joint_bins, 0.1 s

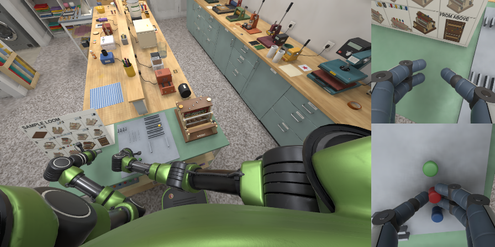R joints -65 33 46 -38 -61 -109, 386 306 30, 0 0 -100, -99 -14 0, 8, tips 0 -13 144, 12 11 146, -12 12 146. L joints 51 -5 118 41 -99 59, 417 501 175, 44 37 -82, 39 -90 -20, 22, tips 0 20 146, 12 -18 146, -12 -19 146. Torso joints 768. Base. Camera 100 -8 899, 51 -9 -85, -17 -99 0

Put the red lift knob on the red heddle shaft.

130 124 142 130 117 125 0 128 128 128 128 128 128 128 128 128 128 128 128 128 128 128 45 128 128 128 128 128 128 128 128 128 128 128 128 128
